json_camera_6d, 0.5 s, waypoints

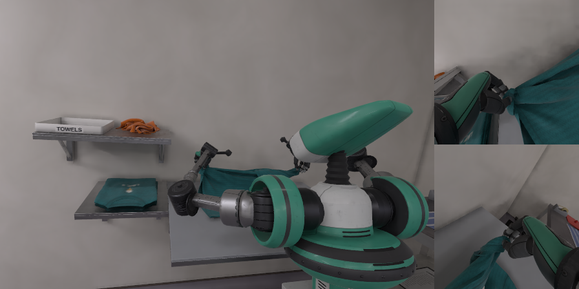R 484 150 1419, -8 91 41, 90 -11 42, 0, tips 16 47 121, 22 60 125, 4 58 124, -13 54 122, -27 56 110. L -70 123 1286, -17 81 56, 16 59 -79, 1, tips 16 -45 122, 18 -62 126, 3 -59 125, -12 -54 122, -28 -55 109. Base. Camera 1354, 9 -98 -19
{"right": {"position": [0.484, 0.150, 1.419], "rotation": [-0.426, -0.406, 0.808, 0.901, -0.107, 0.422], "gripper": 0.000, "thumb": [0.016, 0.047, 0.121], "index": [0.022, 0.060, 0.125], "middle": [0.004, 0.058, 0.124], "ring": [-0.013, 0.054, 0.122], "little": [-0.027, 0.056, 0.110]}, "left": {"position": [-0.070, 0.123, 1.286], "rotation": [0.973, 0.045, 0.226, 0.157, 0.587, -0.794], "gripper": 0.001, "thumb": [0.016, -0.045, 0.122], "index": [0.018, -0.062, 0.126], "middle": [0.003, -0.059, 0.125], "ring": [-0.012, -0.054, 0.122], "little": [-0.028, -0.055, 0.109]}, "base": [0.000, 0.000, 0.000]}

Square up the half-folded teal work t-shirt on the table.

{"right": {"position": [0.466, 0.219, 1.488], "rotation": [-0.596, -0.491, 0.635, 0.792, -0.229, 0.566], "gripper": 0.000, "thumb": [0.019, 0.068, 0.109], "index": [0.020, 0.043, 0.119], "middle": [0.004, 0.050, 0.121], "ring": [-0.013, 0.054, 0.122], "little": [-0.027, 0.056, 0.110]}, "left": {"position": [-0.090, 0.193, 1.360], "rotation": [0.973, 0.044, 0.228, 0.147, 0.640, -0.754], "gripper": 0.000, "thumb": [0.020, -0.069, 0.109], "index": [0.019, -0.041, 0.118], "middle": [0.004, -0.051, 0.121], "ring": [-0.012, -0.054, 0.122], "little": [-0.028, -0.055, 0.109]}, "base": [0.000, 0.000, 0.000]}
